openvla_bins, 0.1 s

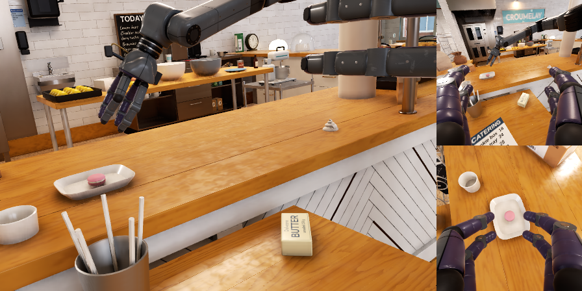R -259 -66 932, -47 88 5, -35 -24 90, 56, tips 22 -37 176, 22 37 176, -22 37 176, -22 -37 176. L 173 -101 374, -36 -17 92, 93 -5 35, 151, tips 22 88 176, 22 -88 176, -22 -88 176, -22 88 176. Camera 1268, -8 -95 -29

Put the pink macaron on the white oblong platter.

128 128 128 128 128 128 94 128 128 128 128 128 128 128 128 128 128 128 128 128 128 128 128 128 128 255 128 128 128 128 128 128 128 128 128 128 128 128
